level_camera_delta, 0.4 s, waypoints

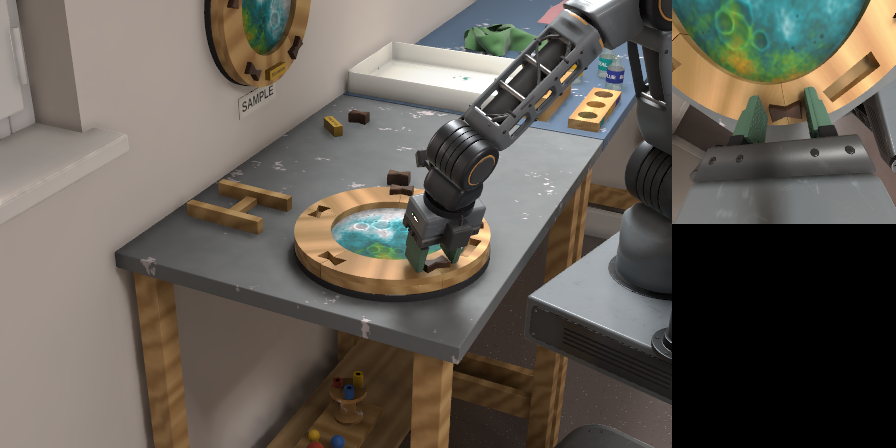R 134 694 1218, -14 95 29, 90 0 43, 48. Base. Camera 749, 0 47 88, 100 1 0

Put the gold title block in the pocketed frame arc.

R499484505500498499500 B500500500
